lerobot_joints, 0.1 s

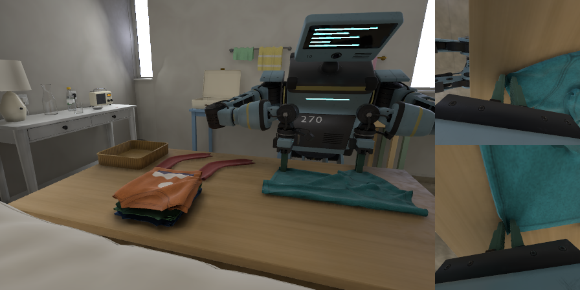R joints 105 41 -78 123 76 -97 -5, 426 -151 14, 3 0 -100, 100 -9 3, 13. L joints 106 37 -83 136 76 -97 5, 349 121 14, 3 0 -100, 100 -3 3, 13. Torso joints 299. Base. Camera 1346 -122 354, -92 -29 -27, -31 95 0
{"right_j1.pos": 104.6, "right_j2.pos": 40.6, "right_j3.pos": -77.9, "right_j4.pos": 123.3, "right_j5.pos": 75.6, "right_j6.pos": -97.2, "right_j7.pos": -4.9, "right_grip.pos": 12, "left_j1.pos": 106.0, "left_j2.pos": 36.9, "left_j3.pos": -83.1, "left_j4.pos": 135.7, "left_j5.pos": 75.6, "left_j6.pos": -97.4, "left_j7.pos": 5.3, "left_grip.pos": 11, "t1.pos": 299.0, "forward.pos": 0.0, "left.pos": 0.0, "turn_left.pos": 0.0}

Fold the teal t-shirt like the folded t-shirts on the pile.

{"right_j1.pos": 104.4, "right_j2.pos": 40.5, "right_j3.pos": -77.8, "right_j4.pos": 122.5, "right_j5.pos": 75.8, "right_j6.pos": -96.9, "right_j7.pos": -5.6, "right_grip.pos": 10, "left_j1.pos": 106.0, "left_j2.pos": 36.7, "left_j3.pos": -83.3, "left_j4.pos": 135.1, "left_j5.pos": 75.5, "left_j6.pos": -97.5, "left_j7.pos": 4.9, "left_grip.pos": 8, "t1.pos": 298.8, "forward.pos": 0.2, "left.pos": 0.0, "turn_left.pos": 0.0}
